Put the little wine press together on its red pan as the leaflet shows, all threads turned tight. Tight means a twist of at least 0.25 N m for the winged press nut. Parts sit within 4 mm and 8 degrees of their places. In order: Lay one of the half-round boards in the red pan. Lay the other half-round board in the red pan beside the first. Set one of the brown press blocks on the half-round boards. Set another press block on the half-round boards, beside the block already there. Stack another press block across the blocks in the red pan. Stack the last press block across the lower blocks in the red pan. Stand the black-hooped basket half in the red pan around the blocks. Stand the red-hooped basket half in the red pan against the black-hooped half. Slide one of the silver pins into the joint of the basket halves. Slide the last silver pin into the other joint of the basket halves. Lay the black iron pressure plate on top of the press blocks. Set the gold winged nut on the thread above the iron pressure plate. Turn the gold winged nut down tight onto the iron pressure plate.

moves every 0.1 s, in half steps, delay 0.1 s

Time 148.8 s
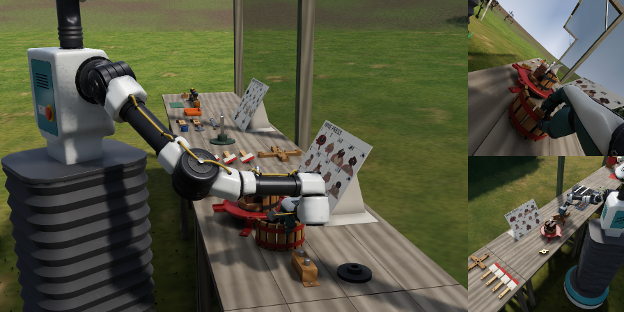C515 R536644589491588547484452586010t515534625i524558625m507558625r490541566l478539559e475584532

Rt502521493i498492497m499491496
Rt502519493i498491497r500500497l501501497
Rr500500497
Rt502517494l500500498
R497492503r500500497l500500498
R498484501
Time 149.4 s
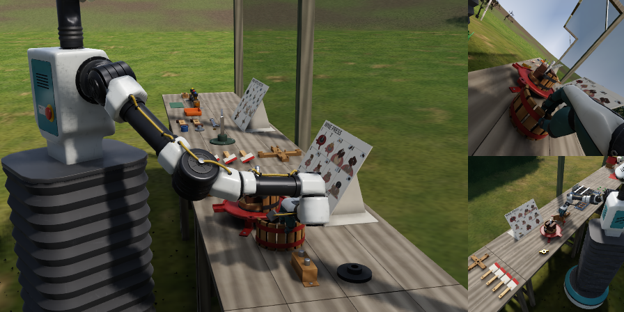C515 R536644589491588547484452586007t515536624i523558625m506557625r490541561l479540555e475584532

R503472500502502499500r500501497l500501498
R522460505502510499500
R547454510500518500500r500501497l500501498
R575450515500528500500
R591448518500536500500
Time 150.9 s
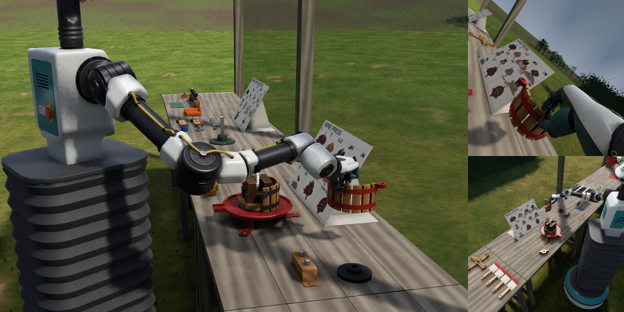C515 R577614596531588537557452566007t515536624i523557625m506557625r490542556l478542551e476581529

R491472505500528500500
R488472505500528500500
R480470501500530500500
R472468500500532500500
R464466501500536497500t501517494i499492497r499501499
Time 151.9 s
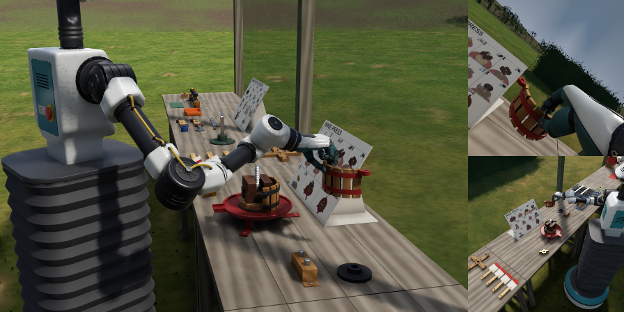C515 R560598595547588511586452518007t515536624i523557625m506557625r489543556l478542551e464591527

R409466491498538501500
R434476493498526501500
R458486496498516501500
R473492499498510501500
R486494502
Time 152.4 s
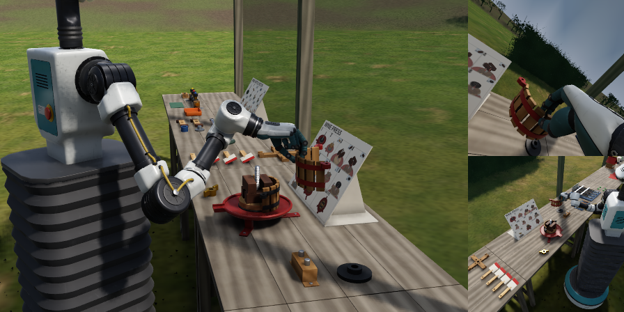C515 R541592592548588498588452495007t515536624i523557625m506557625r489543556l478542551e455605540

hold
hold
hold
hold
hold
R500498506
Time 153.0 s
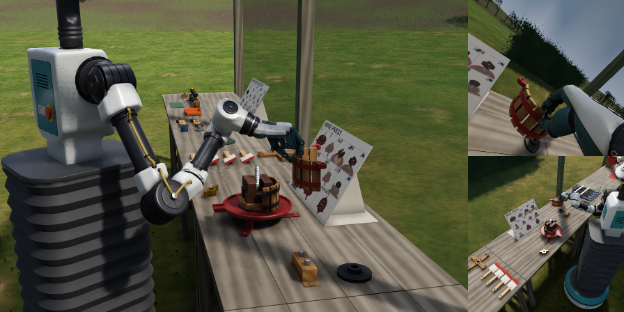C515 R540592592548588497588452494007t515536624i523557625m506557625r489543556l478542551e455605541

hold
hold
hold
B499502502
B496510508
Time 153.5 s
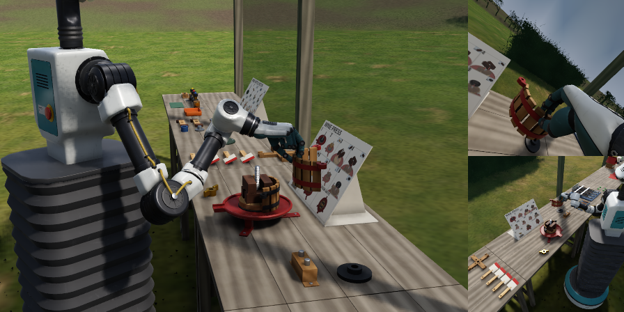C515 R541592592547588498588452494006t515536624i523557625m506557625r489543556l478542551e455606542

B491520517
B486531526
B482539533
B479545538
B478547541
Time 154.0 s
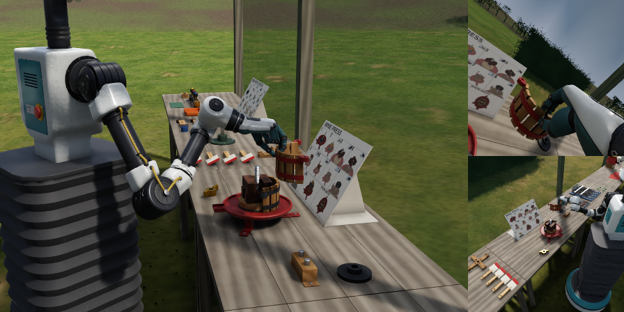C515 R524592615548588502588452502006t515536624i523557625m506557625r489543556l478542551e443607557

B477548542
B478546540
B481541536
B485534530
B488525522
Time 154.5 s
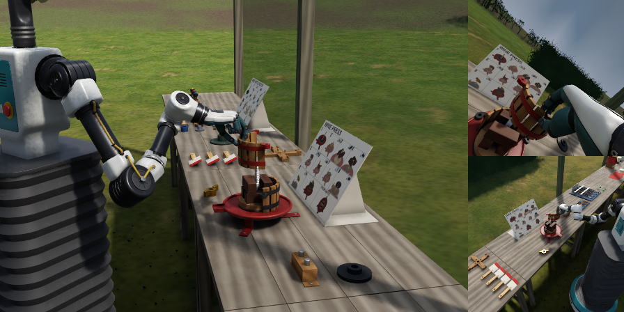C515 R498592642547588509587452514007t515536624i523557625m506557625r489543556l478542551e427605573

B493515512
hold
hold
hold
hold
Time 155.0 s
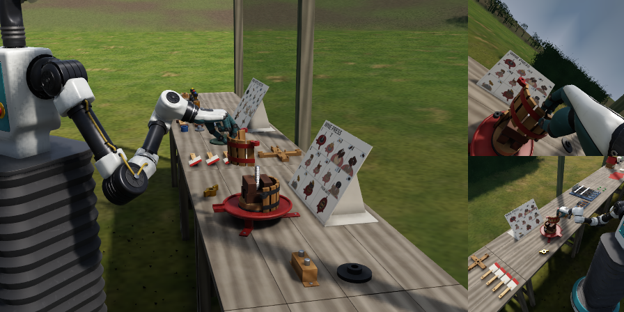C515 R494593646546588510587453516006t515536624i523557625m506557625r489543556l478542551e424605575

hold
hold
hold
hold
hold
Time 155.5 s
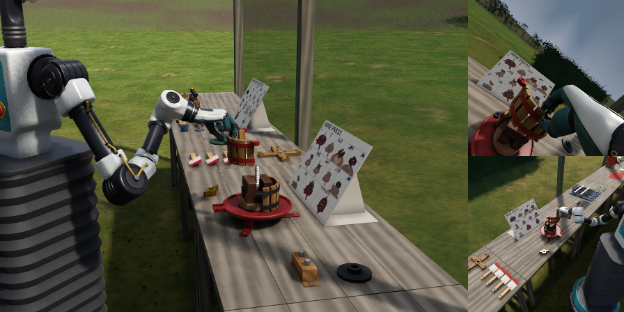C515 R493592646547588510586452516006t515536624i523557625m506557625r489543556l478542551e424606576

R498510501
R497524503
R497548503
R498568501498500501500
R500588500
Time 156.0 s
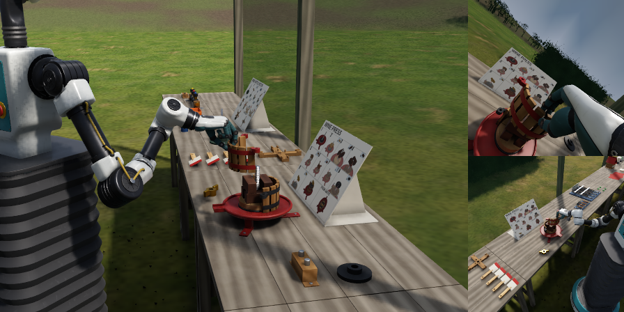C515 R494602646546588509587453517006t515536624i523557625m506557625r489543556l478542551e418608574

R500596500500500503500
R500594500
R500582500t500517494m500491495
R498562501500498500500
R498540501
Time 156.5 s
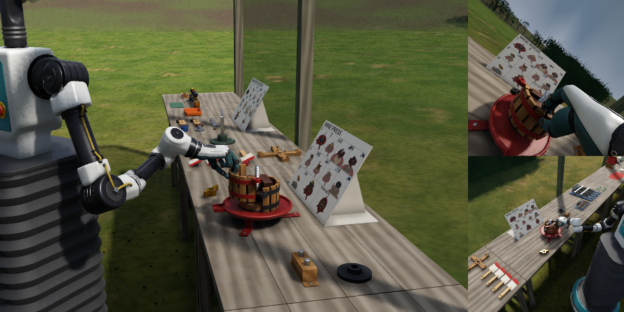C515 R494625646545589509587454517006t515536624i523557625m507557625r489543556l478542551e408612573

R498522501500500500500
R497512500
R498502501
hold
hold
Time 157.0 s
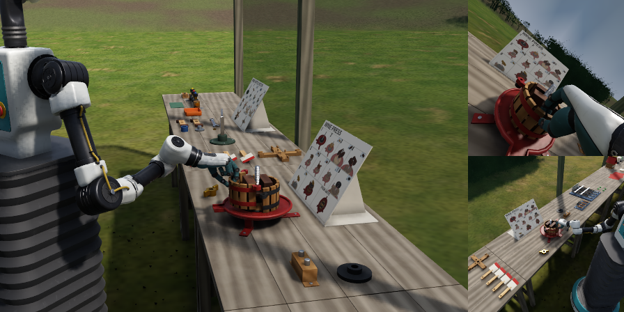C515 R494629646544589509588455517006t515536624i523557625m507557625r489543556l478542551e406612573

hold
hold
hold
Rt502517494
R497494500
hold
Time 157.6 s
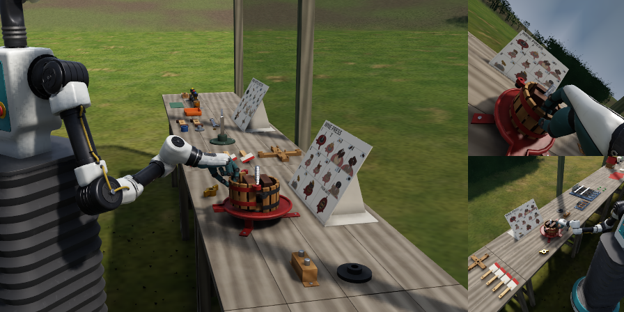C515 R494629646544589509588455517006t515536624i523557625m507557625r489543556l478542551e406612572

hold
hold
R508500504500502500500
R518502503501502502500
R519504504
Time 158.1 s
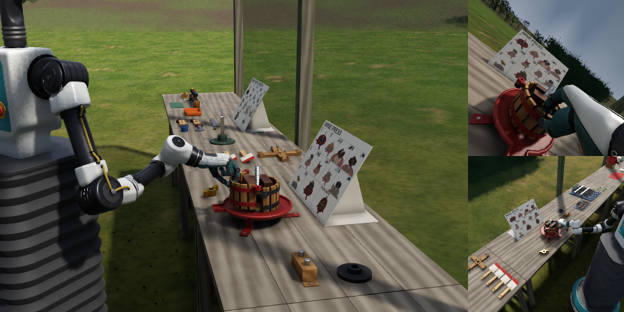C515 R496629646544589509588455516006t515536624i523557625m507557625r489543556l478542551e408612573

R517506504
R511506504
R505504503
R501502502
R498502501
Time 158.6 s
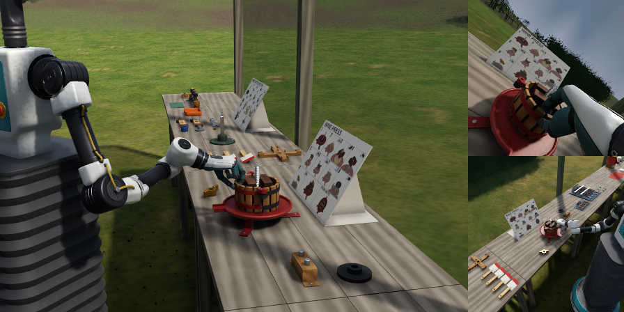C515 R499632646544590509588455516006t515536624i523557625m507557625r489543556l478542551e409612574

R498500501
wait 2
Rt501509497i500496499m499495498
R498496501t500499500i500499500m500499500
R498494501t500498500i500502500m500502500
R498492501t500497500i499503500m500503500
R498490501
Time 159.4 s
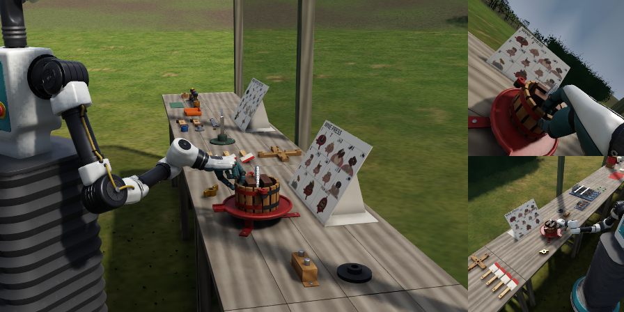C515 R499631646544589509588455516010t515533624i524559625m507559625r489543556l478542551e409612574

R498488501
R498486501m500501500r500499502l500499501
R498484501i501500500r500498504l500499502
R498480501i501501500r501497505l501498505
R496476501m499501500r500499506l501499503
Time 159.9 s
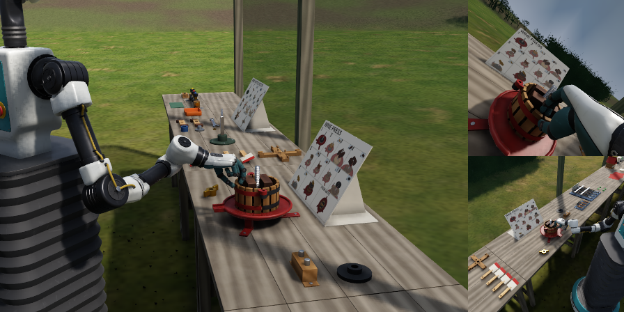C515 R499629646544589509588455516014t515532624i523560625m507561625r490541558l478541552e411611574

R489466499r500500504l501499505
R483458499r500500504l501499504
R489460496500502500500r500500502
R502468493500502503500r500500502
R527478482498506510500l500500501
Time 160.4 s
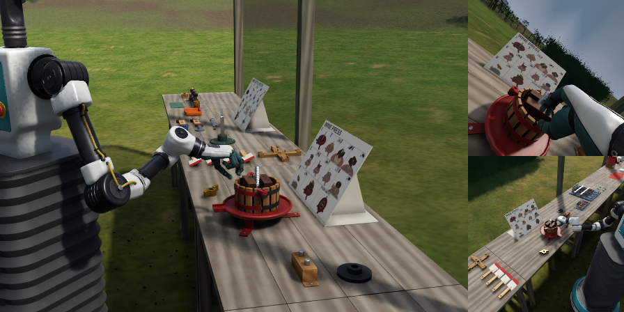C515 R497620645544589509588455515015t515532624i524561625m506562625r490540565l479539559e414609572

R552486469497510515500
R573494457497514521500
R582502449497516524500
R583506446495516525500
R583510446498516525500
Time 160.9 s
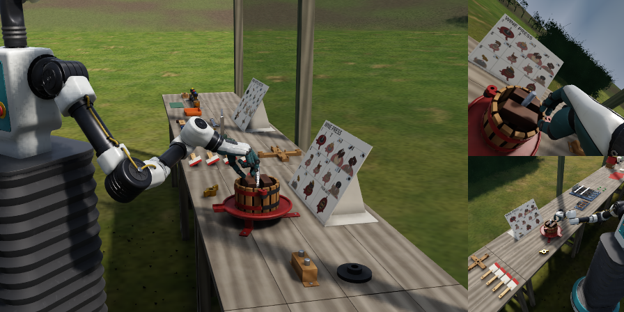C515 R513620635529596503596471507015t515532624i524561625m506562625r490541566l479539559e434594564

R583514446498516525500
R577520448499516524500
R562522458500514518500
R545520470500510513500
R526516484499504508500
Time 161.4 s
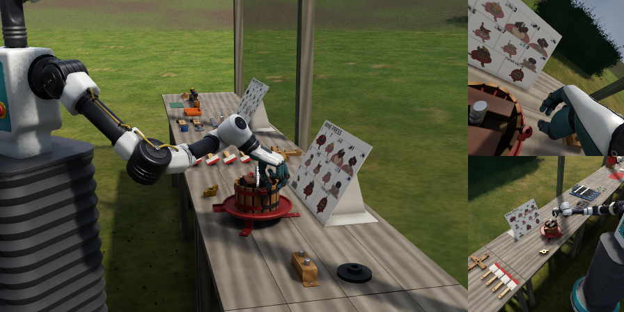C515 R532625622508600501599492494015t515532624i524561625m506562625r490541566l479539559e443586569

R512512492
R502506499500502500500
R499500498
hold
R497496500
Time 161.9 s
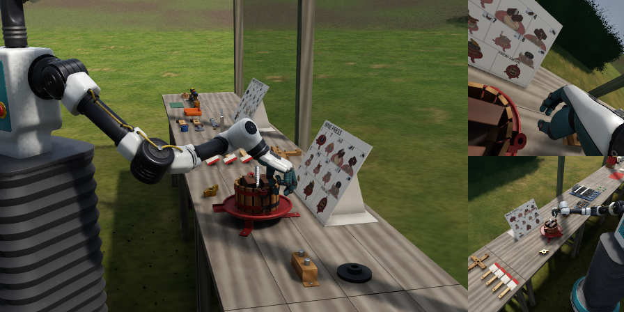C515 R535628620505600500600495492015t515532624i524561625m506562625r490541566l479539559e443587571

B500499499
B499495493
B498486480
B497476466
B496469455
B495464449
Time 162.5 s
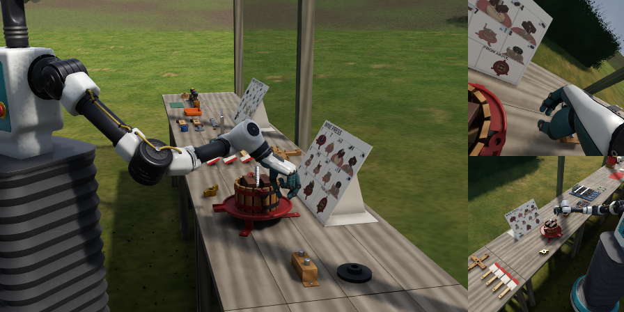C515 R539628603506600500599494485015t515532624i524561625m506562625r490541566l479539559e445587557

B494462446
B494464448
B495469455
B497478468
B498487481
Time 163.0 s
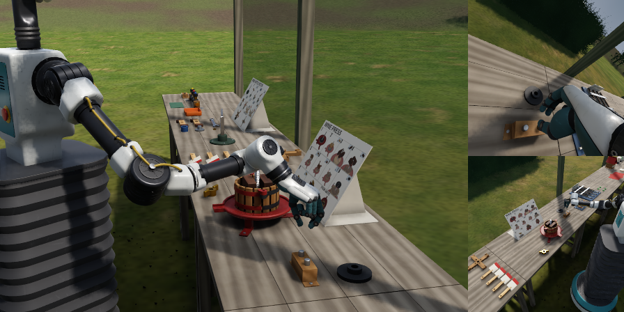C515 R546628554505600499594495468015t515532624i524561625m506562625r490541566l479539559e445587528

hold
hold
hold
hold
hold
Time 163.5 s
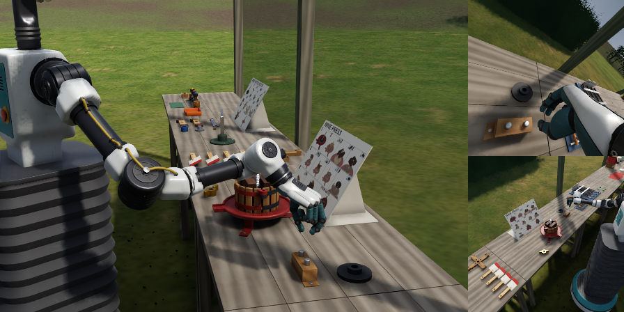C515 R545627550506600499594494466015t515532624i524561625m506562625r490541566l479539559e445587526

hold
hold
hold
hold
hold
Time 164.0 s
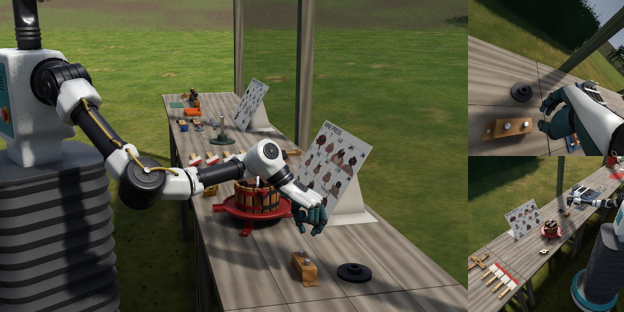C515 R546628549505600499594495466015t515532624i524561625m506562625r490541566l479539559e445587526

R498508501t500495500i500505500m500505500
R497524503t500483500i500517500m500517500
R497548505500498500500
R497562505
R497558505499498498500m500503500
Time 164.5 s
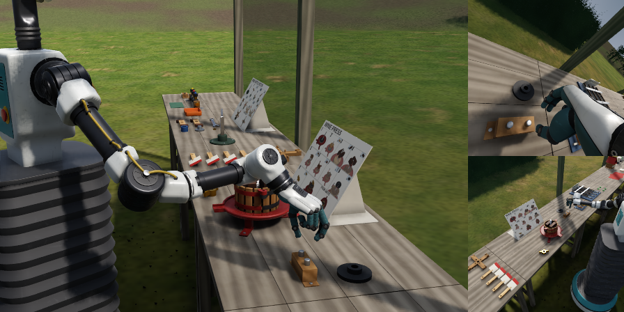C515 R546635550505600499594495466045t515518624i524577625m506577625r490541566l479539559e443592530

R498540504
R498522504
R497510503
hold
R497500500
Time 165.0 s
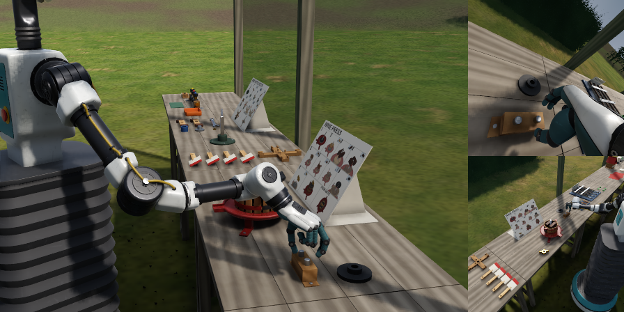C515 R546644550506600498594494467048t515515624i524578625m506578625r490541566l479539559e442595534

hold
hold
hold
R498508501498500501500t500506500i500495500m500495500
R498522501
R498526501t500506500i500495500m500495500
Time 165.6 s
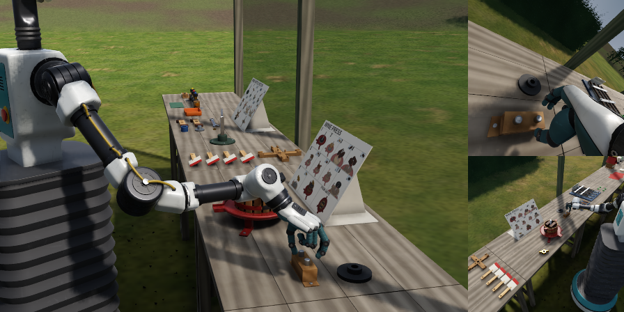C515 R546646550505600498594494467043t515518624i524576625m506576625r490541566l479539559e442596535

R498520501t500504500i500495500m500495500
R497510500t500504500i500496500m500495500
Ri500495500m500495500
Rt500504500i500495500m500495500
Rt500504500i500495500m500495500
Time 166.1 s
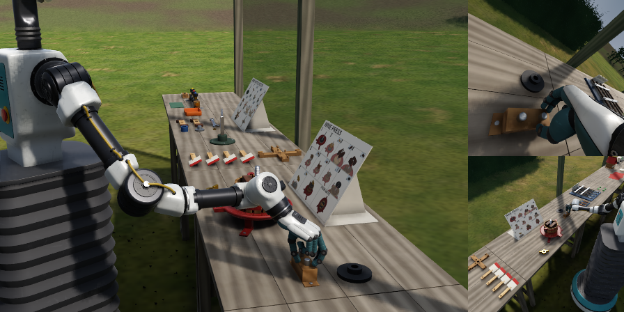C515 R546650550505600498594494467029t515524624i524568625m506568625r490541566l479539559e441597537

Rt500504500i500495500m500495500
Rt500504500i500495500m500495500
Rt500504500i500495500m500495500
Rt500504500i500495500m500495500
Rt500504500i500495500m500495500
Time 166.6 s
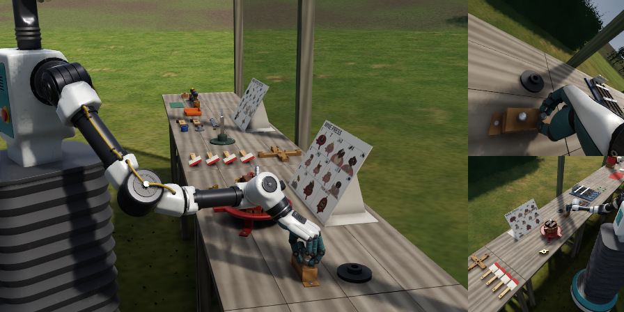C515 R546650550505600498594494467015t515530624i524561625m506560625r490541566l479539559e441597537

Rt500505500i500495500m500495500
Rt500505500i500495500m500495500
Rt500504499i499498499m500498499
Rt501510496i498495498m500496497r500500498l500500498
Rt501517493i498492496m500493495r500500497
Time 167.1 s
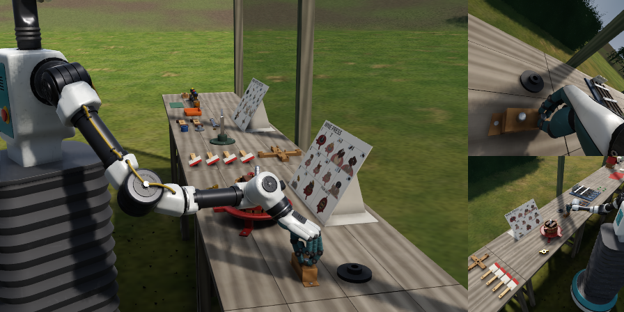C515 R546650550505600498594494467009t515533625i524557626m506556626r490541566l479539559e441597537

Rt502518493l501500497
Ri498490496m499492496r500500497
Rm499491496r500500497l501501498
Rl501501498
Rr500500497l500500498
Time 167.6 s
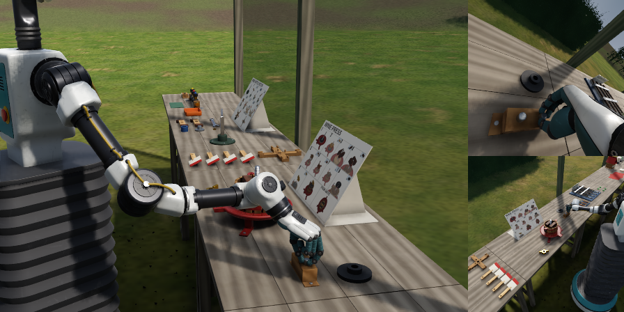C515 R546650550505600498594494467006t515535624i524557625m506556625r490541561l479540556e441597537

Rl500500498
hold
Rr500501498l500501498
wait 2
R497484500t501517494r500501498l500501499
R497470500
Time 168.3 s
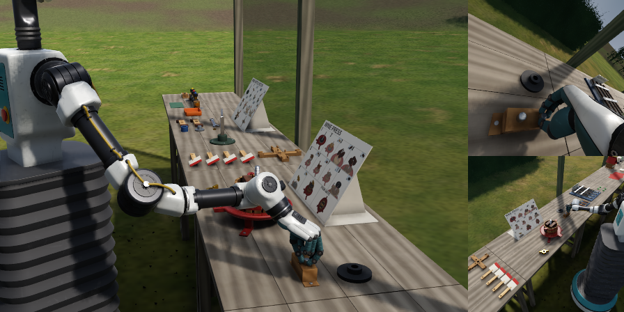C515 R545649550505600498594494467006t515535624i524557625m506556625r490541557l478541552e441597536

R498448501
R495434507
R487426532
R478432561
R473440583
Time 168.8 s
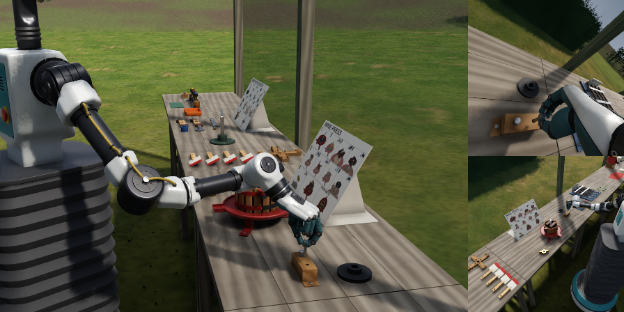C515 R544634556506600498594494467006t515535624i524557625m506556625r490542556l478542551e443594533

R470448591
R469456594
R469458594
R468460595
R468460595
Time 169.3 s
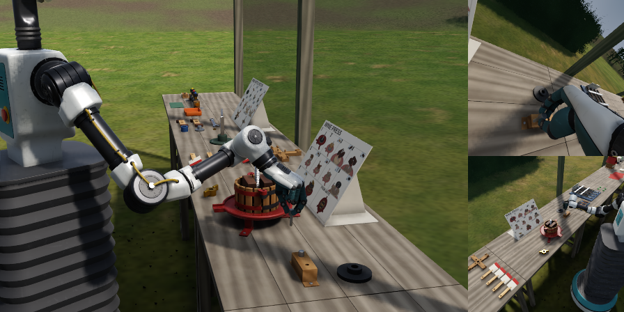C515 R536623579505600498594494467006t515535624i524557625m506556625r490542556l478542551e443601552

R468462598
R468466595
R466468597
R466470597
R466470597
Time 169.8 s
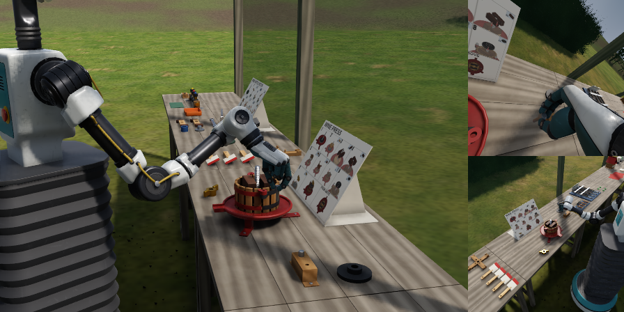C515 R528615605505600498594494467006t515535624i524557625m506556625r490542556l478542551e440604579

R468474595
R470480588
R471488577
R478500555
R486508533
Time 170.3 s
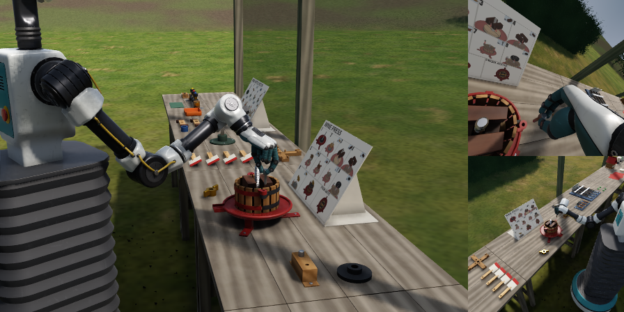C515 R522611626505600497594494467006t515535624i524557625m506556625r490542556l478542551e434601599

R493512514
R497508505
R497504500
hold
hold
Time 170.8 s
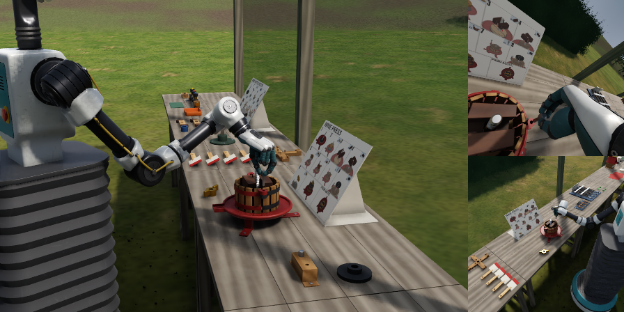C515 R521614628505600498594494467006t515535624i524557625m506556625r490542556l478542551e433601600

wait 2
R497500500
R497504500
R496506498
R494508500500500497500
R496508501
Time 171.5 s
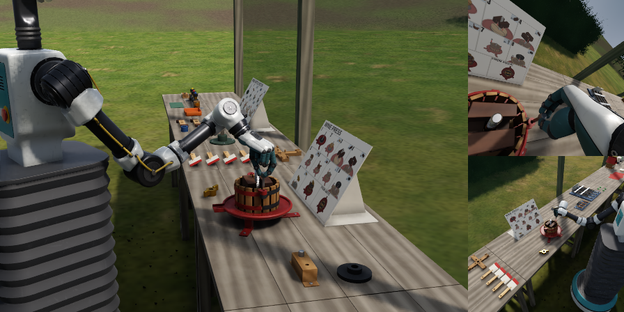C515 R521615627505600498594494467006t515535624i524557625m506556625r490542556l478542551e432602600

R496508501
R497508500
R497508500
R498506501
R498506501
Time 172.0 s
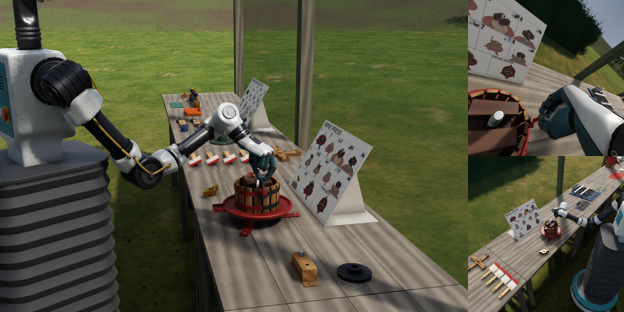C515 R521618627506600498594493467006t515535624i524557625m506556625r490542556l478542551e431603599

R496504501
R496502501
hold
R496500501
R496502501
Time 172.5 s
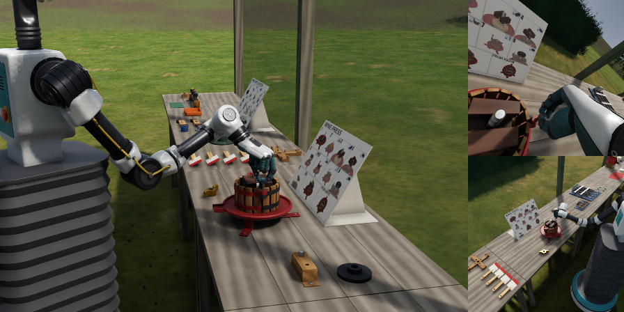C515 R521620628506600498594493467006t515535624i524557625m506556625r490542556l478542551e430603599

R497506500
R497506500
R497508500
R497506500500500500500
R498506501
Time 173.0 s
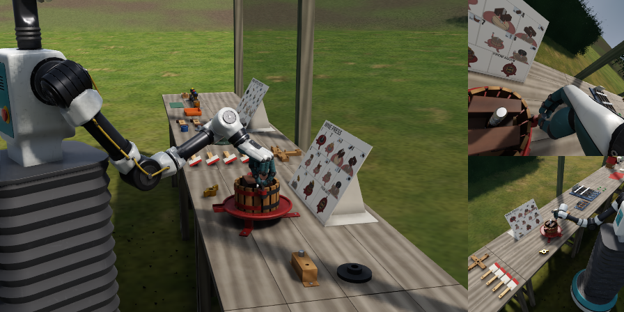C515 R521623628506600498594493467006t515535624i524557625m506556625r490542556l478542551e430604598

R498506501
R497506500
R497506500
R497506500
Rt501516494r499501500
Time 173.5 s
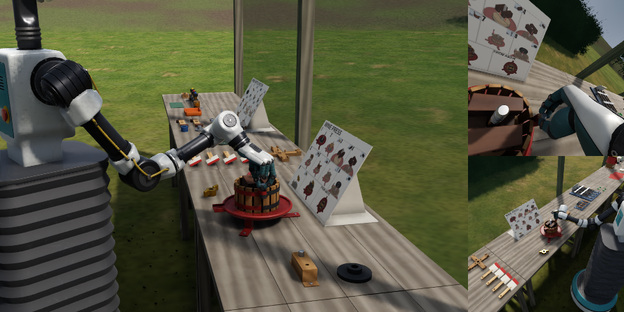C515 R521625628506600498594494467006t515535624i524557625m506556625r490542556l478542551e429604598

hold
hold
Rt501509497i499494498m500496498
Rt500501500i500499500m500499500
Rt500498500i500502500m500502500r501500500
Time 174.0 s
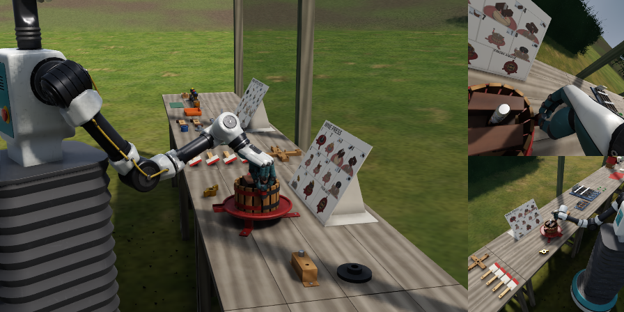C515 R521626628506600498594494467008t515534624i524557625m506556625r490543556l478542551e429605598

Rt500496500i500504500m500504500
Rt500491500i501511500m500512500r500499501l500499501
Rt500481500i500521500m500523500r500497503l501498503
Rt500485500i499517500m500518500r500498506l501497504
Rt500491500m500510500l501499505
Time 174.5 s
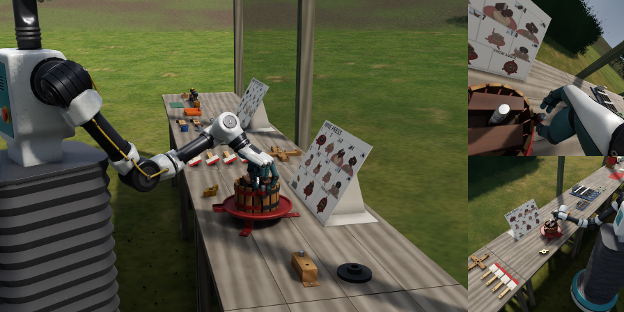C515 R521626628506600498594494467044t515518624i524576626m506577625r490540559l479539554e429605598

Rr500500503
Rr500500502l500500502
Rr500500502l500500502
hold
R497494500r500500502l500500502
R497490500r500500502
R497480500
